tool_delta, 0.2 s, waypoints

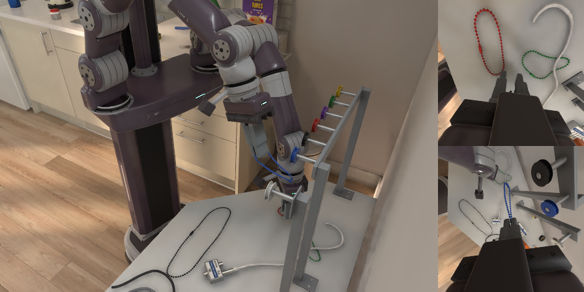R 82 435 571, 27 93 -24, 61 -36 -70, 4. L 189 723 660, 5 100 -7, 10 -7 -99, 22. Base. Camera 1567, -1 60 80, 100 1 0

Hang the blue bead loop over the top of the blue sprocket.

R501512468497503485502 L500500501500500500500 B500500501
